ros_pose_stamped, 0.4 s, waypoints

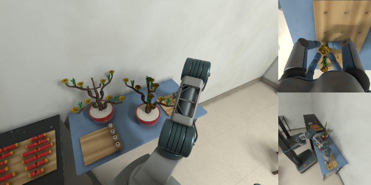R 240 -579 43, 0 1 -100, 46 -89 -1, 41, tips 0 -30 158, 29 0 157, 0 30 157, -30 0 157. Base. Head -45 44. Camera -2 104 787, 51 -51 -69, -71 -71 0
pose: {position: {x: 0.2404, y: -0.5793, z: 0.0428}, orientation: {x: -0.972, y: -0.236, z: -0.001, w: 0.003}}
gripper: {position: 0.0409}
thumb: {thumb_x: 0.0000, thumb_y: -0.0299, thumb_z: 0.1575}
index: {index_x: 0.0292, index_y: 0.0000, index_z: 0.1570}
middle: {middle_x: 0.0000, middle_y: 0.0300, middle_z: 0.1574}
ring: {ring_x: -0.0300, ring_y: 0.0000, ring_z: 0.1575}
base: {forward: 0.0000, left: 0.0000, turn_left: 0.000}
head: {pan: -0.787, tilt: 0.767}

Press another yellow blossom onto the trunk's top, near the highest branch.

pose: {position: {x: 0.2405, y: -0.5790, z: 0.0410}, orientation: {x: -0.972, y: -0.236, z: -0.001, w: 0.003}}
gripper: {position: 0.0310}
thumb: {thumb_x: 0.0000, thumb_y: -0.0249, thumb_z: 0.1575}
index: {index_x: 0.0252, index_y: 0.0000, index_z: 0.1570}
middle: {middle_x: 0.0000, middle_y: 0.0250, middle_z: 0.1574}
ring: {ring_x: -0.0249, ring_y: 0.0000, ring_z: 0.1575}
